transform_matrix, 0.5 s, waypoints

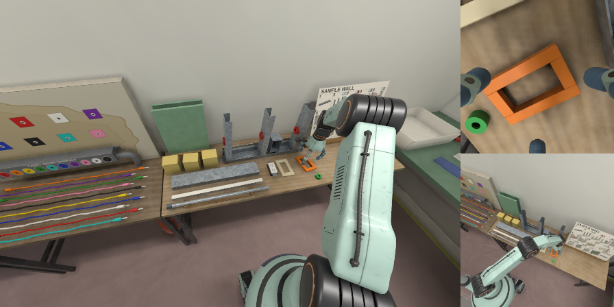R 505 -338 62, 0 0 -100, 62 -78 0, 94, tips 0 -55 146, 48 27 147, -47 28 147. Base. Head -12 50. Camera 45 194 759, 63 -13 -77, -21 -98 0
matrix: 0.781 0.625 -0.003 0.505 0.625 -0.781 0.001 -0.338 -0.001 -0.003 -1.000 0.062; gripper: 0.094; thumb: 0.000 -0.055 0.146; index: 0.048 0.027 0.147; middle: -0.047 0.028 0.147
base: 0.000 0.000 0.000
head: -0.208 0.874

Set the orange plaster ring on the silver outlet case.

matrix: 0.787 0.617 0.000 0.507 0.617 -0.787 -0.002 -0.339 -0.001 0.002 -1.000 0.024; thumb: 0.000 -0.055 0.147; middle: -0.048 0.028 0.147
